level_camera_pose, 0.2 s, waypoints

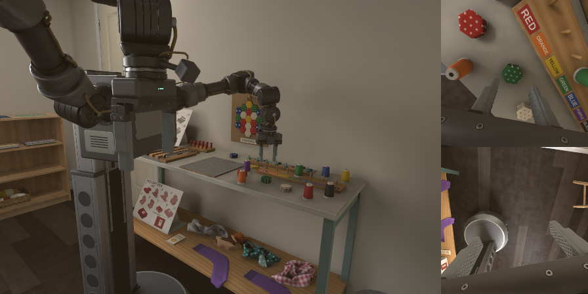R -117 111 434, 0 100 0, -33 0 -95, 110. L 223 318 1185, 1 100 0, 100 -1 7, 50. Base. Camera 1226, 0 22 98, 100 -2 0
R471528359500600500467500405110 L556579546501600500600499507050 B500500500

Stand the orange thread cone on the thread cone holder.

L531583541500600500598500517050 B500500499
